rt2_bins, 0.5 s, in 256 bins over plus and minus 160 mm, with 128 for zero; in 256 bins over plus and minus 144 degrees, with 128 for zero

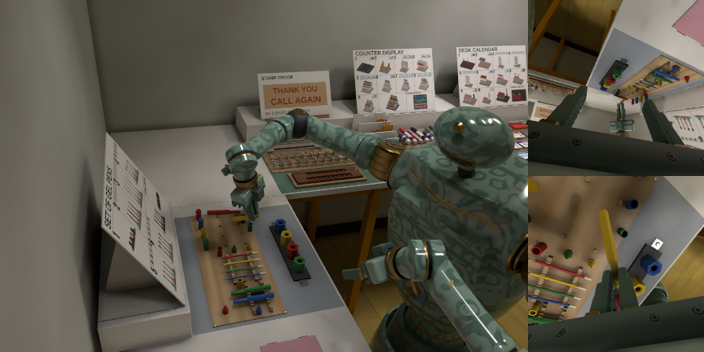R 452 -406 104, -22 0 -98, -85 -49 19, 10. L 385 -7 197, -2 -71 -71, 100 -2 0, 80. Base. Camera 990 510 901, -45 -72 -53, -87 50 5

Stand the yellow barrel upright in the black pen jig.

0 88 155 175 158 142 138 238 128 128 128 128 128 128 70 128 128 128
